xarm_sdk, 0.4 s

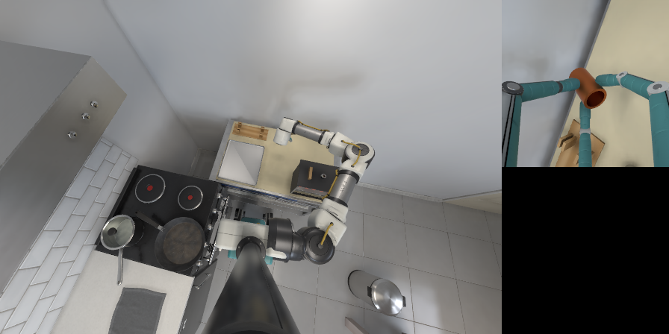R 699 -145 143, 63 -19 -76, -72 22 -65, 27, tips 0 -14 198, 19 11 199, -20 11 199. Camera 34 2 1133, 36 6 -93, 14 -99 0
arm.set_servo_cartesian([698.6, -144.9, 142.6, -139.2, 0.2, -107.1])
arm.set_gripper_position(129)
arm.move_thumb(0.0, -14.5, 197.7)
arm.move_index(19.0, 10.8, 199.0)
arm.move_middle(-19.7, 11.0, 199.2)

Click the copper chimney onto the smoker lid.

arm.set_servo_cartesian([611.7, -198.7, 208.2, -154.3, 0.3, -107.2])
arm.set_gripper_position(57)
arm.move_thumb(0.0, -1.5, 193.7)
arm.move_index(-8.0, 0.8, 189.0)
arm.move_middle(8.3, 1.0, 189.2)
